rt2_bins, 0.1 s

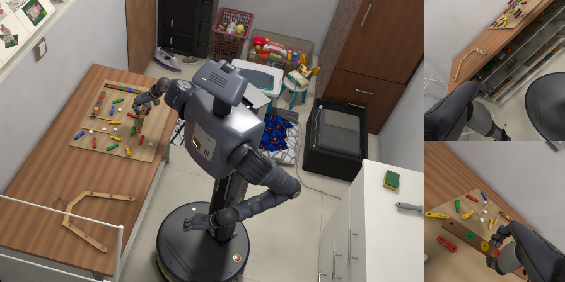R 58 -523 111, 0 0 -100, 71 -70 0, 21, tips 15 27 124, 23 63 125, 6 63 125, -10 43 56, -22 42 51. L 199 137 35, 0 0 -100, -50 86 0, 96, tips 15 12 123, 21 -106 124, 4 -106 125, -13 -107 122, -28 -104 102. Base. Camera 870 747 1622, -49 -46 -74, -77 63 11

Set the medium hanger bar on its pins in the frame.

0 146 134 127 129 128 127 239 128 128 128 128 128 128 128 128 128 128 128 128 128 128 128 128 128 128 128 128 128 0 128 128 128 128 128 128 128 128 128 128 128 128 128 128 128 128 128 128
